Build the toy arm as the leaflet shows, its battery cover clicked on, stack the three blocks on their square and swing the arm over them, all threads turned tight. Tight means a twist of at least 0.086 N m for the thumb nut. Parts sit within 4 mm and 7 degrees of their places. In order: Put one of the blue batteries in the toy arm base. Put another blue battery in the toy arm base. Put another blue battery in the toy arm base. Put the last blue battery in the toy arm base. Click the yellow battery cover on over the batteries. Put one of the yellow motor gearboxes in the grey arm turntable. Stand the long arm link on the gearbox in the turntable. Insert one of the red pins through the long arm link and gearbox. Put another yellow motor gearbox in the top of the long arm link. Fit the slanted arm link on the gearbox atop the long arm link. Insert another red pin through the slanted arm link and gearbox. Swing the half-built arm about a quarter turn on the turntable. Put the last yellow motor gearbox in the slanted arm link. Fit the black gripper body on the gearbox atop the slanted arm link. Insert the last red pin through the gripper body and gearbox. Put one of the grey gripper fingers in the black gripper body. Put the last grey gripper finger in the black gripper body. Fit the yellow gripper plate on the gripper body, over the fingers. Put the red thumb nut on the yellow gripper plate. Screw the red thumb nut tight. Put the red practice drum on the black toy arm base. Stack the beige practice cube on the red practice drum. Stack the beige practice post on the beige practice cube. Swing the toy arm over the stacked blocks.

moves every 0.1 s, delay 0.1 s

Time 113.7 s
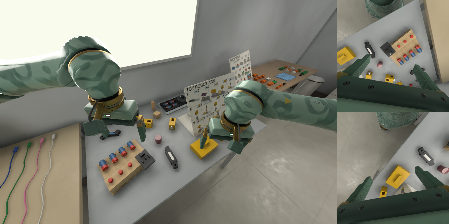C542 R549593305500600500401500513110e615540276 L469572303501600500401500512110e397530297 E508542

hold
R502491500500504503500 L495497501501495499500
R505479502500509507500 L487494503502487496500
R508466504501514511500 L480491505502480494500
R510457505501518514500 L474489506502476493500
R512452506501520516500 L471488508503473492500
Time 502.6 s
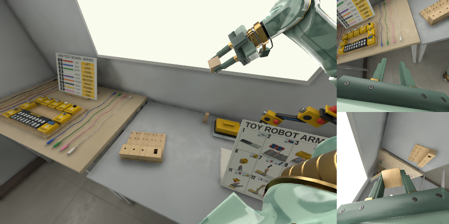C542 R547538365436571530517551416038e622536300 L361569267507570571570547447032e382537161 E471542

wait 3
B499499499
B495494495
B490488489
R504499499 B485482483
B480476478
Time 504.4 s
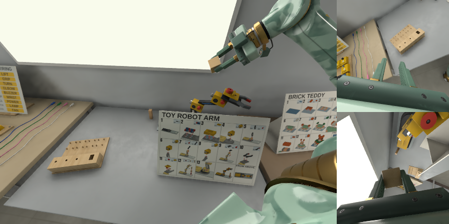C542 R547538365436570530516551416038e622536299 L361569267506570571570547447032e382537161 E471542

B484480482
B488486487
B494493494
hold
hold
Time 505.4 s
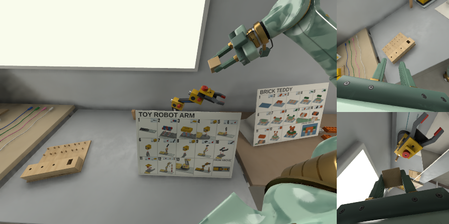C542 R547538365436571530516551416038e622536300 L361569267507570571570547447032e382537161 E471542

R505503501508486495500
R507504502511481493500
R507505502513478491500
R507505502514476490500
R508504502514476490500
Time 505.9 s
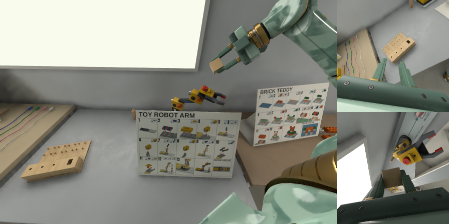C542 R550540365436573525544561433038e621536301 L361569267507570571570547447032e382537161 E471542

R509505503514476490500
R509505503514476491500
R508505503514476491500
R509505503514476490500
R509505503514476490500
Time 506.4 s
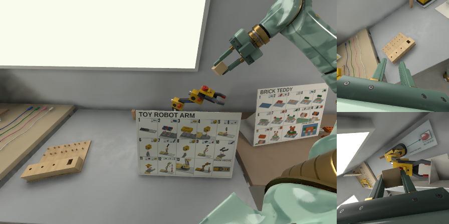C542 R554543367441579517576562479038e619536304 L361569267507570571570547447032e382537161 E471542

R509505503514476491500
R509505503513475492500
R508505502512474493500
R508505502512474494500
R508505503511473495500
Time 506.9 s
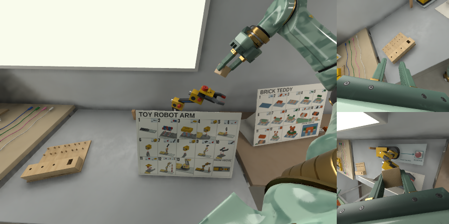C542 R559546369447584512582547532038e617535306 L361569267507570571570547447032e382537161 E471542

R508505503510472495500
R508505502510473495500
R508505502511473495500
R509505503511472495500
R509506503510472494500
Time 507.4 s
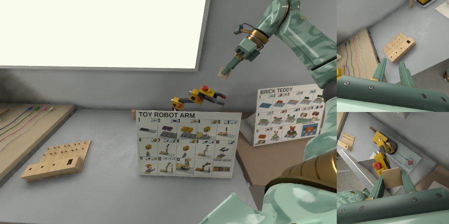C542 R564549371452587504556528578038e615535309 L361569267507570571570547447032e382537161 E471542

R508508503510473494500
R507511503510473495500
R507513504510474496500
R507520506508480496500
R507528507505488497500
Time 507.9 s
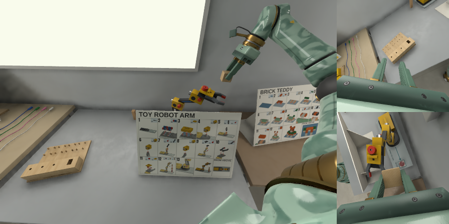C542 R568555373460592499511506599038e613535311 L361569267507570571570547447032e382537161 E471542

R507536508502494499500
R506541509
R504543509
R503542508e501505500
R503542508
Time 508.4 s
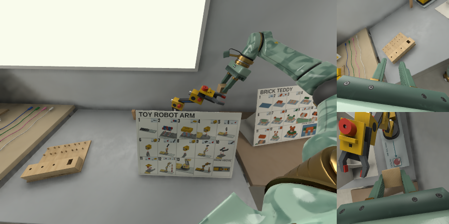C542 R571575378463593498499502600038e613539311 L361569267507570571570547447032e382537161 E471542

R502542508
R499544507
R496542504
R488540499
R481536495
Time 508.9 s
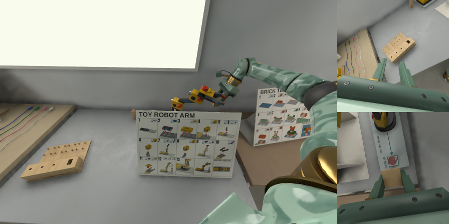C542 R571599382463593499500501600038e611543313 L361569267507570571570547447032e382537161 E471542

R481528493
R484519493501500501500
R491510496
hold
hold
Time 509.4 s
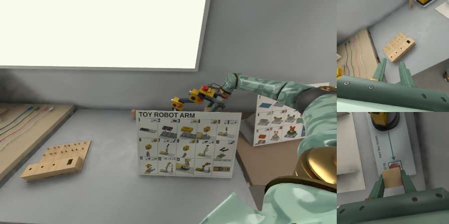C542 R563613379462593500500500600038e610547314 L361569267507570571570547447032e382537161 E471542

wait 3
R501499500
hold
R501499499
hold
hold
R492506502501500500500
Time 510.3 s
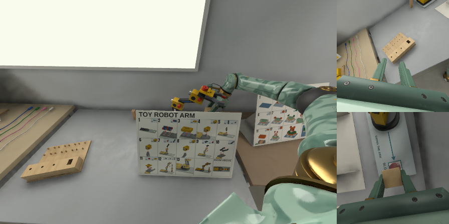C542 R563613379462593500500500600038e610547313 L361569267507570571570547447032e382537161 E471542

R485512504
R488516503501501500500
R496516501
R500514500
R500510500
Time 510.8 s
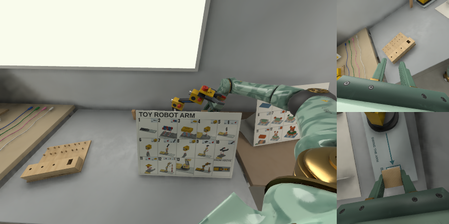C542 R559621380462593501501499600038e607550316 L361569267507570571570547447032e382537161 E471542

R500505500
R501502499
hold
hold
R500502499500500499518
hold
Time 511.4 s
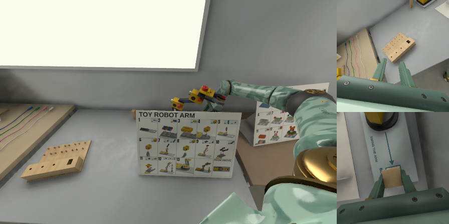C542 R558622381462593502501499600038e607551316 L361569267507570571570547447032e382537161 E471542

hold
hold
hold
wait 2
R506487500
R510474500
